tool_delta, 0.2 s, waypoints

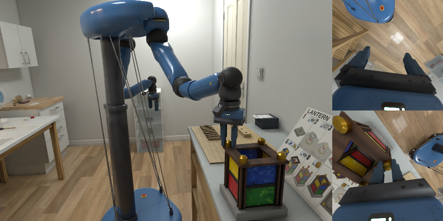R 205 306 731, 0 100 0, -88 0 48, 24. L -121 410 1761, 0 100 0, -51 0 86, 94. Base. Camera 512, -1 24 97, 100 5 0

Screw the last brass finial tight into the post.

R500500500500500553476 L500500500 B500500500
